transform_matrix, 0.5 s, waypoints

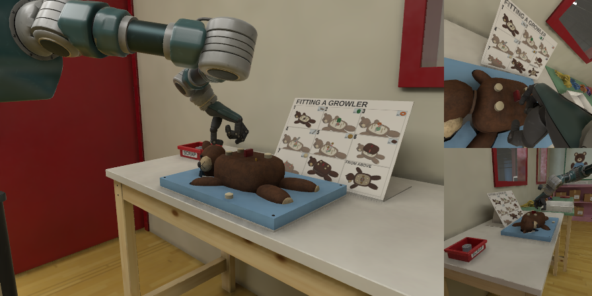R 456 -320 114, 0 -3 -100, 64 -77 2, 20, tips 16 22 106, 17 72 108, 6 44 72, -10 41 63, -22 40 57. Base. Camera -388 -809 308, 84 51 -20, 52 -86 -2
matrix: 0.767 0.642 0.002 0.456 0.641 -0.767 -0.026 -0.320 -0.016 0.021 -1.000 0.114; gripper: 0.020; thumb: 0.016 0.022 0.106; index: 0.017 0.072 0.108; middle: 0.006 0.044 0.072; ring: -0.010 0.041 0.063; little: -0.022 0.040 0.057
base: 0.000 0.000 0.000

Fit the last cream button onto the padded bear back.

matrix: 0.766 0.642 -0.009 0.366 0.642 -0.766 -0.013 -0.368 -0.015 0.004 -1.000 0.101; thumb: 0.016 0.022 0.107; index: 0.016 0.072 0.108; middle: 0.007 0.043 0.074; ring: -0.010 0.041 0.066; little: -0.021 0.040 0.059
